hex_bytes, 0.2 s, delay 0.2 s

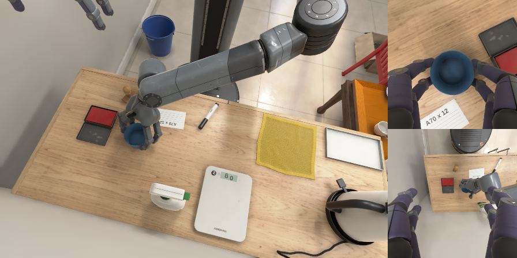R -251 325 411, 0 100 0, 97 0 -23, 151, tips 22 -87 176, 22 87 176, -22 87 176, -22 -87 176. L -156 741 289, -28 91 -32, -76 0 65, 76, tips 22 48 176, 22 -47 176, -22 -45 176, -22 45 176. Camera 1625, 6 92 40, 100 -7 0

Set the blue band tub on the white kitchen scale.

80080080080080080000080080080080080080080080080080080080086F7E3703800800800998800800800800800800800800800800800800
